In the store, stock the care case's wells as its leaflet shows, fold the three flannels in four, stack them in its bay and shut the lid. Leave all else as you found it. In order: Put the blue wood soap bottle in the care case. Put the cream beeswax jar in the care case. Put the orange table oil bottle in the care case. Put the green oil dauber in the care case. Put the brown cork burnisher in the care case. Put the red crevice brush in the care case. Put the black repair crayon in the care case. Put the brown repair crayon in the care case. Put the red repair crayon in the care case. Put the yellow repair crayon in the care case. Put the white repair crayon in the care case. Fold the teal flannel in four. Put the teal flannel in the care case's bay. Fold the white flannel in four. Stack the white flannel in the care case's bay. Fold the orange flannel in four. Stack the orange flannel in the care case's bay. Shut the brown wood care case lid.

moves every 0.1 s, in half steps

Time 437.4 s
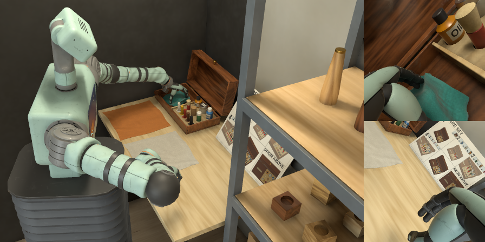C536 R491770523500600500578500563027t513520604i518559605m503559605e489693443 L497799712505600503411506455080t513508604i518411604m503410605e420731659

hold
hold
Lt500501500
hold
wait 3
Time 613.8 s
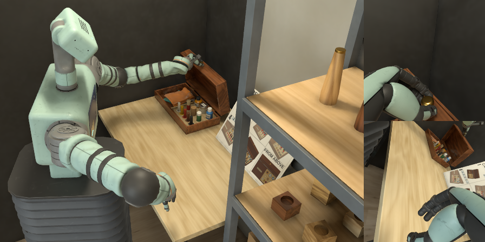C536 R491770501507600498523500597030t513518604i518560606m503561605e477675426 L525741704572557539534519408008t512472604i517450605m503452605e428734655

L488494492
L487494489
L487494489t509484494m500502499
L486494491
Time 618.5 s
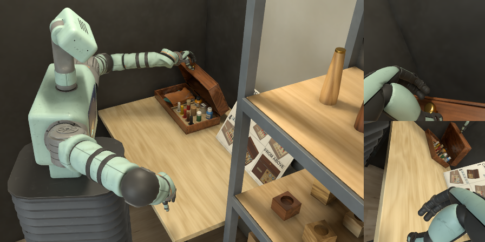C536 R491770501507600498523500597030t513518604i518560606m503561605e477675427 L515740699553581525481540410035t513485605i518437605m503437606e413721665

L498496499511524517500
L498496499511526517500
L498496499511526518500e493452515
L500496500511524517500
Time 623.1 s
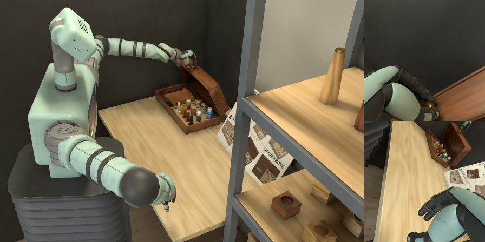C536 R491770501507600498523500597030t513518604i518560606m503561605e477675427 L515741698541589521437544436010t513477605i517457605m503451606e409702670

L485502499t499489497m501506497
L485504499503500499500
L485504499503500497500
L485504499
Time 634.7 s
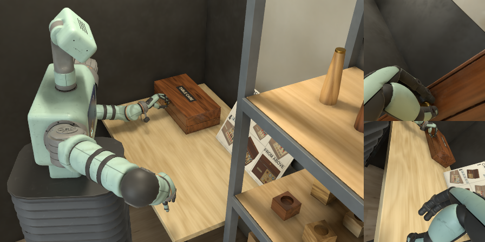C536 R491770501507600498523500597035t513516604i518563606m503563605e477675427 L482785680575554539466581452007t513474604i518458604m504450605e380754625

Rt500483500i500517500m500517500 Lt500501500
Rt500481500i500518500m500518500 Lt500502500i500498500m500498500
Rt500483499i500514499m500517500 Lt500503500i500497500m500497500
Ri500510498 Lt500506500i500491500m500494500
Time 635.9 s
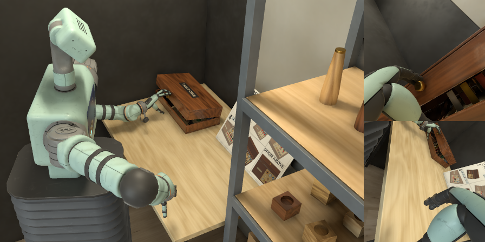C536 R491770500507600498523500597081t513490603i518587605m503590605e477675427 L482785680575554539467581452080t513509603i518403601m504402601e379754625

L505500504497500501500t500501500i500501501m499500502
Li500509505m498506504
Li500511506m498508504
Li500509504m499508504
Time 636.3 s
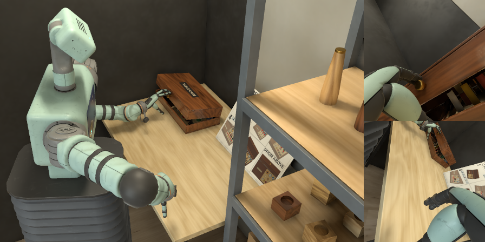C536 R491770500507600498523500597081t513490603i518587605m503590605e477675427 L481784680575553539467581452080t513511603i518406602m503403603e379754625

Li500506503m499507503
Li500502501m500506502
Lm500505502
hold
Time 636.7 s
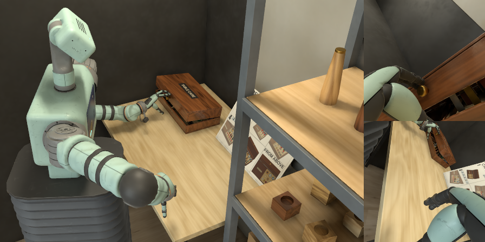C536 R491770500507600498523500597081t513490603i518587605m503590605e477675427 L481784680575553540468581452080t513510603i517412605m502412606e379754625

Lm501501501
Li501498499m502500501
hold
Li501497499
Lm503498500
L509502503m503497500
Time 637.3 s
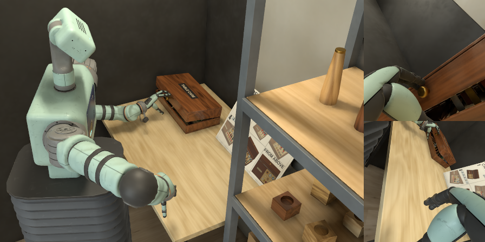C536 R491770501507600498523500597081t513490603i518587605m503590605e477675427 L481784680575553540468581452080t513510603i518412605m502413606e379754625

Li500497499
Li500497499m503498500
hold
Lm503498500
Lm503498500
Li499500500
Lm503498500
hold
Li500501500
hold
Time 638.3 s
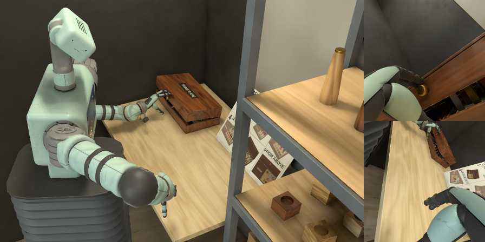C536 R491770501507600498523500597081t513490603i518587605m503590605e477675427 L481784680575553540468581451080t513510603i518409603m503411605e379754625

Li500502501
hold
Li500503501
hold
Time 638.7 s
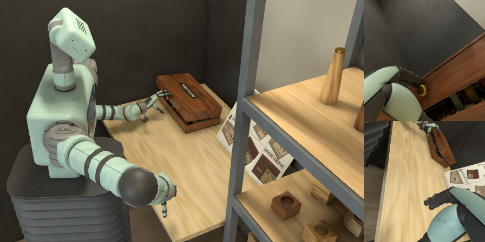C536 R491770501507600498523500597081t513490603i518587605m503590605e477675427 L481784680575553540468581451080t513510603i517410604m504411605e379754625

hold
Li500502501
Li501503501
Lm502497501
hold
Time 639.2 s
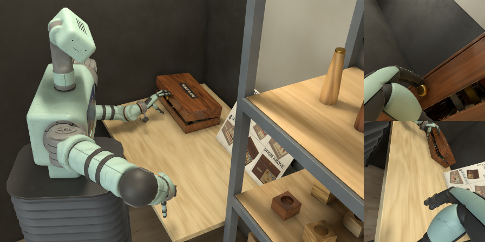C536 R491770501507600498523500597081t513490603i518587605m503590605e477675427 L481784680575553540468581451080t513510603i518412604m504411606e379754625

hold
Li500499500m502497500
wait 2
L508502503
L506502502
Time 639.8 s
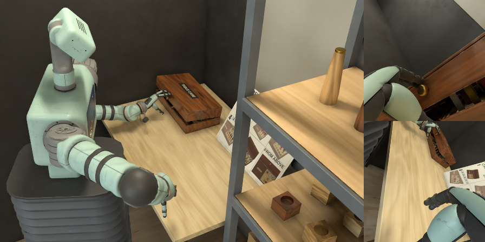C536 R491770501507600498523500597081t513490603i518587605m503590605e477675427 L481785680575553539468581451080t513510603i518411604m504410605e379754625

hold
L504500499m501498500
hold
L503500499
L499498497m501499500
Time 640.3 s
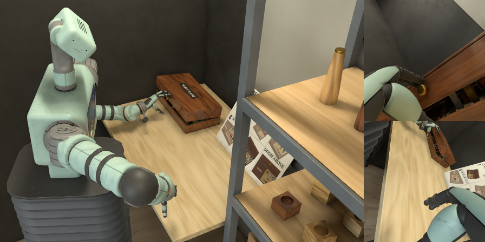C536 R491770501507600498523500597081t513490603i518587605m503590605e477675427 L481785680575554539467581451080t513510603i518411604m504409605e378754625

L495498496
L491498495
L487496494
L485496493m499499500
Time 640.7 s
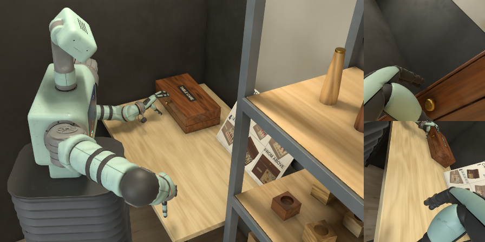C536 R491770501507600498523500597081t513490603i518587605m503590605e477675427 L479785679574555539466580451080t513510603i518411604m505409605e377753624

L484496492499500502500m499501500
L484496492499500504500m499502500
L484494492496500505500
L482490490496500507500
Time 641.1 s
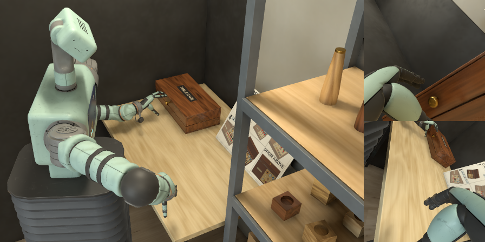C536 R491770501507600498523500597081t513490603i518587605m503590605e477675427 L475785677572558537464578449080t513510603i518411604m504410605e373753622

L480488489496500507500
L478486490496500507500
L476482490495500509500
L476478490495500509500e488506454
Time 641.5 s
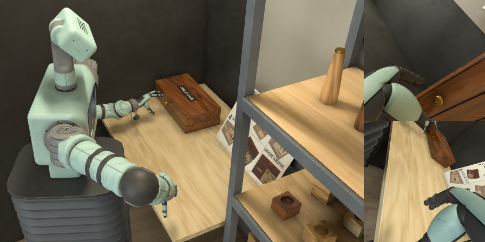C536 R491770501507600498523500597081t513490603i518587605m503590605e477675427 L471782675568564535459574446080t513510603i518411604m504410605e369753615

L477472488497500508500e477492480
L477468488497500508500
L476466490495500509500
L474466489495500509500
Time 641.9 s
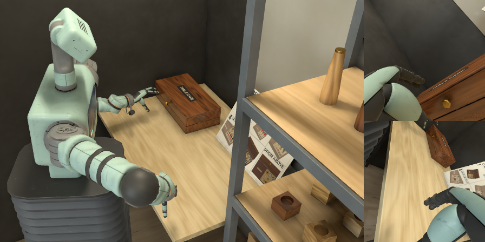C536 R491770501507600498523500597081t513490603i518587605m503590605e477675427 L465775672564569533454569444080t513510603i518411604m504410605e361746618

L476462490495500509500
L479458488495500509500
L479458488495500509500
L479456488496500507500
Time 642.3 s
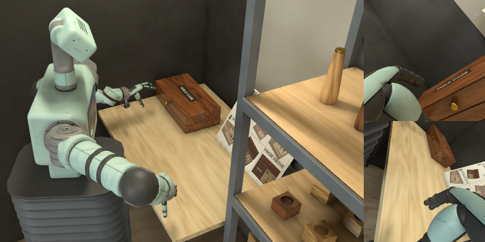C536 R491770501507600498523500597081t513490603i518587605m503590605e477675427 L460767670559575531449564442080t513510603i518411604m504410605e353733627

L480456491496500507500
L482458492496500507500
L484462492498500506500
L487466494499500504500
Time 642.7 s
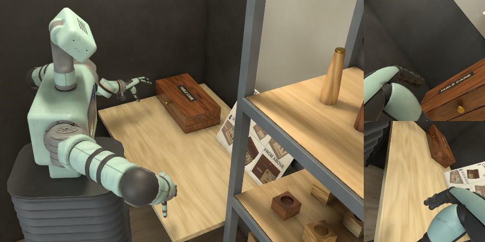C536 R491770501507600498523500597081t513490603i518587605m503590605e477675427 L456759668555578529446559440080t513510603i518411604m504410605e349722632

L492478497
hold
L498496499500500500500
hold
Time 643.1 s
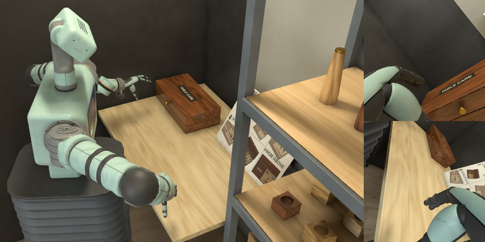C536 R491770501507600498523500597081t513490603i518587605m503590605e477675427 L456757668555579528446559440080t513510603i518411604m504410605e348719633

L500498500
hold
hold
hold
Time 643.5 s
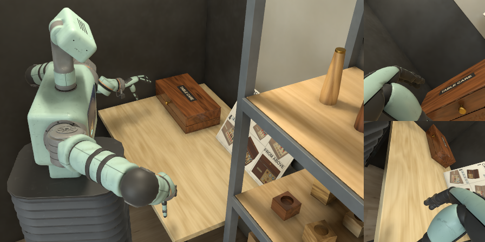C536 R491770501507600498523500597081t513490603i518587605m503590605e477675427 L456757668555579528446559440080t513510603i518411604m504410605e348719633

R499498497 L500498500
hold
hold
hold
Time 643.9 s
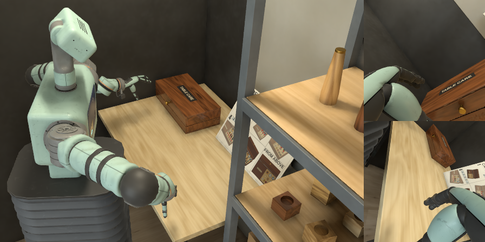C536 R491770501507600498523500597081t513490603i518587605m503590605e477675427 L456758668555579528446559440080t513510603i518411604m504410605e348719633

hold
hold
hold
hold
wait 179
done
